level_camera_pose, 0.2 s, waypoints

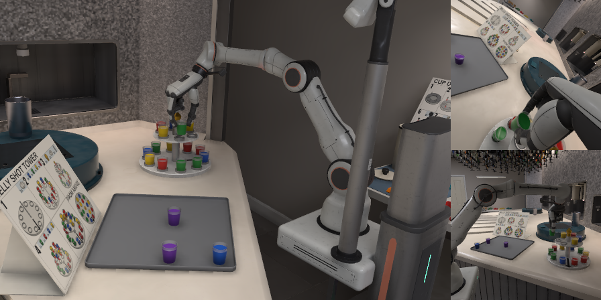R -137 502 1741, 1 100 -1, -88 0 -48, 20, tips 22 37 176, 21 94 178, 10 64 89, -14 60 80, -31 59 73. Camera 719, 2 33 94, 100 -6 0
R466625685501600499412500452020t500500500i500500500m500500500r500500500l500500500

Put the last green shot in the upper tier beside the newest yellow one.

R464625694500600500411500454005t501511498i502488497l501500500
